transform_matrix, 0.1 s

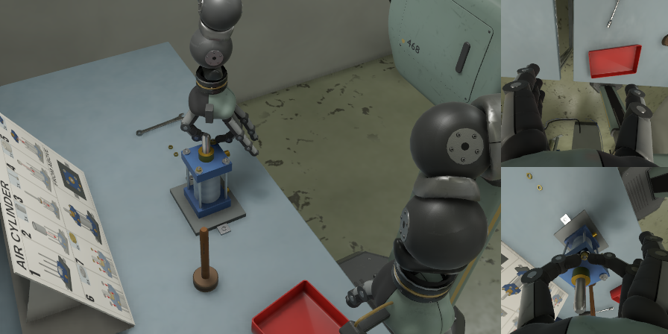R 489 -195 154, 0 0 -100, -85 52 0, 8, tips 0 -14 129, 23 85 141, 0 12 131, -23 87 141. L 536 401 340, 0 0 -100, 0 -100 0, 126, tips 0 76 145, 23 -74 147, 0 -74 147, -23 -74 147. Base. Camera 866 606 996, -35 -60 -72, -88 47 4
right matrix: -0.523 -0.852 -0.001 0.489 -0.852 0.523 0.004 -0.195 -0.002 0.003 -1.000 0.154; gripper: 0.008; thumb: 0.000 -0.014 0.129; index: 0.023 0.085 0.141; middle: 0.000 0.012 0.131; ring: -0.023 0.087 0.141
left matrix: 1.000 -0.001 -0.002 0.536 -0.001 -1.000 -0.001 0.401 -0.002 0.001 -1.000 0.340; gripper: 0.126; thumb: 0.000 0.076 0.145; index: 0.023 -0.074 0.147; middle: 0.000 -0.074 0.147; ring: -0.023 -0.074 0.147
base: 0.000 0.000 0.000

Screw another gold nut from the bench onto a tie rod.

right matrix: -0.521 -0.853 -0.003 0.489 -0.853 0.521 0.004 -0.195 -0.002 0.005 -1.000 0.154; index: 0.023 0.098 0.133; ring: -0.023 0.096 0.135
left matrix: 1.000 -0.001 -0.002 0.536 -0.001 -1.000 -0.002 0.401 -0.002 0.002 -1.000 0.340
